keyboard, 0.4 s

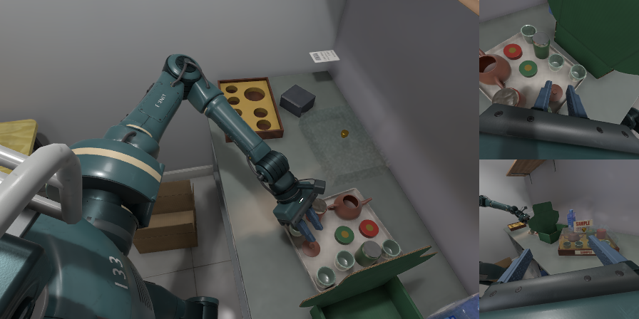R 125 613 -335, 48 7 87, 87 -8 -48, 110. L 203 720 332, 55 72 -42, -61 0 -79, 29. Base. Camera 1479, 2 79 61, 100 -2 0

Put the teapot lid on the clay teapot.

L> d3 f9 s2
